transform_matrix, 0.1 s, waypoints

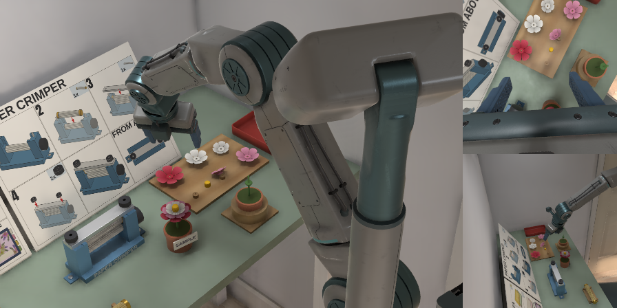R 646 -12 203, 28 -31 -91, -74 -67 0, 83. Camera -467 574 1158, 66 -42 -62, -57 -82 -4
matrix: 0.610 -0.742 0.276 0.646 -0.674 -0.670 -0.312 -0.012 0.417 0.004 -0.909 0.203; gripper: 0.083

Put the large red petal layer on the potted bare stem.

matrix: 0.609 -0.737 0.292 0.712 -0.664 -0.676 -0.320 -0.035 0.433 0.001 -0.902 0.134; gripper: 0.081
